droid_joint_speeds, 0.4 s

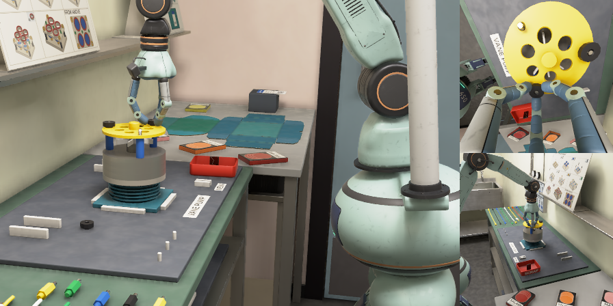R joints -11 19 97 -2 57 52, 479 92 189, 1 0 -100, 76 -65 1, 20, tips 0 -17 146, 16 9 146, -16 9 146. Torso joints 286. Base. Camera 67 1431 465, 17 -95 -24, -98 -18 3

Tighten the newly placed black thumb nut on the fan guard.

[0.00, 0.00, 0.00, 0.00, 0.00, 0.96, 0.97, 0.000, 0.002, -0.001, -0.002, -0.002, -0.002, 0.002, -0.001, -0.002, 0.000, 0.000, 0.000, 0.000]
